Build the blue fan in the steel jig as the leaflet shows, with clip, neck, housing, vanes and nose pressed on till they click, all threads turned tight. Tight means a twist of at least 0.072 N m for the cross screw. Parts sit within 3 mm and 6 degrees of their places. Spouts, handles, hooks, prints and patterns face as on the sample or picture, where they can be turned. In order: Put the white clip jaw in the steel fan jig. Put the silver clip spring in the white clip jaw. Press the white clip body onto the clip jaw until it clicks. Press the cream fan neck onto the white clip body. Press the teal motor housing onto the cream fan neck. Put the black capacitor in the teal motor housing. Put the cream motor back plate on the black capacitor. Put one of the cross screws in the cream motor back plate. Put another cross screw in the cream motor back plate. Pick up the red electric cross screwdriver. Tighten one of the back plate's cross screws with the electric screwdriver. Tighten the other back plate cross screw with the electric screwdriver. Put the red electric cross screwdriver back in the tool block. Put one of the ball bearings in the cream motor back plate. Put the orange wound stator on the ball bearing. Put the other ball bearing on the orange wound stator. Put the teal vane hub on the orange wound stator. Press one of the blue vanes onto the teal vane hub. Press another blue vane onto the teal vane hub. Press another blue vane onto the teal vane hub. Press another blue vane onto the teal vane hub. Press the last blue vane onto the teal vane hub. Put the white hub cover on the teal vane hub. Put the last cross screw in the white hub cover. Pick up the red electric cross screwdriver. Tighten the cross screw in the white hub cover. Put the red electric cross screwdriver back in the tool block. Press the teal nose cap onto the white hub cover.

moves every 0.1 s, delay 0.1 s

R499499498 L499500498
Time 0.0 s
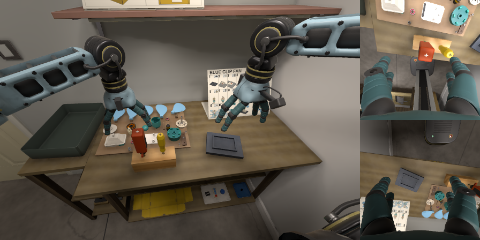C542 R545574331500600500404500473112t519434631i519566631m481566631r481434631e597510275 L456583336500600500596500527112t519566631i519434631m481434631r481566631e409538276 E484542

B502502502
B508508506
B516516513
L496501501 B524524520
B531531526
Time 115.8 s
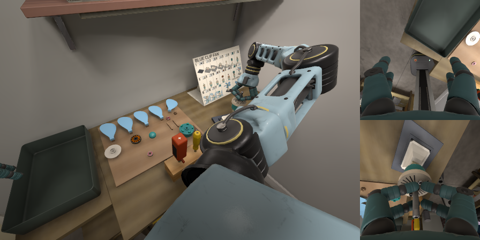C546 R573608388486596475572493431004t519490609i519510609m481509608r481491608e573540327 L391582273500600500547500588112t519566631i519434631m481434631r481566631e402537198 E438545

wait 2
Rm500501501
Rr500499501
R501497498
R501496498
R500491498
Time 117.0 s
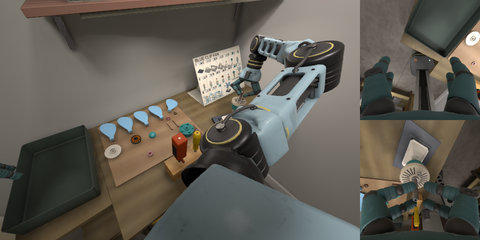C546 R573601388486596475572493431012t519486609i519514609m481514609r481486609e573538326 L391582273500600500547500588112t519566631i519434631m481434631r481566631e402537198 E438545

hold
hold
R501499499
Rt500496505i500504505m500504505r500496505
Rt500483517i500518517m500518517r500482517
Rt500465522i500537522m500537522r500463522
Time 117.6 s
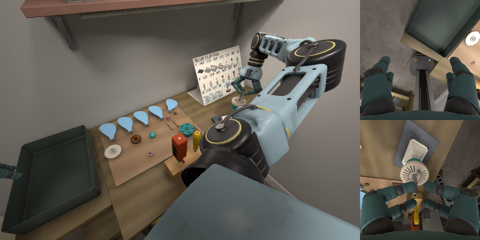C546 R573599388486596475572493431013t519485610i519514610m481514610r481486610e573537326 L391582273500600500547500588112t519566631i519434631m481434631r481566631e402537198 E438545

Rt500458517i500545518m500545517r500455517
Rt500465506i500538507m500538507r500462507
hold
Rt500491499i500510499
hold
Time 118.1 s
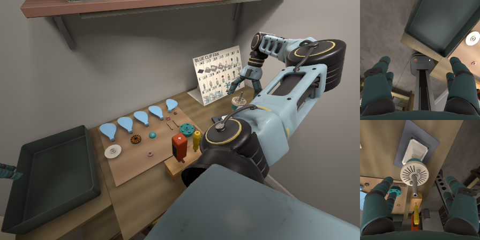C546 R573599388486596475572493431108t518437631i519562631m481562631r481437631e573537326 L391582273500600500547500588112t519566631i519434631m481434631r481566631e402537198 E438545

R499499498t500502500i500496500m500496500r500504500
R493497495500499500500t500512500i500488500m500487500r500513500
R484494490500497500500i500488500
R469492482499491501500t500511500i500489500m500488500r500512500
R454491475498483503500t500511500i500489500m500489500r500511500
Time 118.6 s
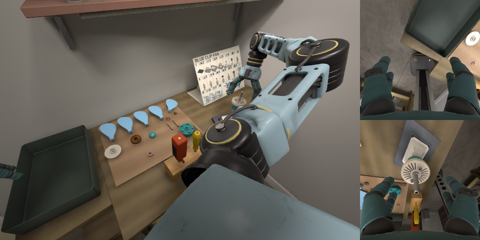C546 R571599387487596475573492432096t518444631i519556631m481556631r481444631e573536324 L391582273500600500547500588112t519566631i519434631m481434631r481566631e402537198 E438545

R441490469497475504500t500511500i500489500m500488500r500512500
R434490464496470505500t500511500i500489500m500488500r500512500
R432490460495467505500t500511500i500489500m500489500r500511500
R433490457494466505500t500511500i500489500m500490500r500511500e499502503
R435489453494466504500t500502500i500496500m500496500r500504500e497505508
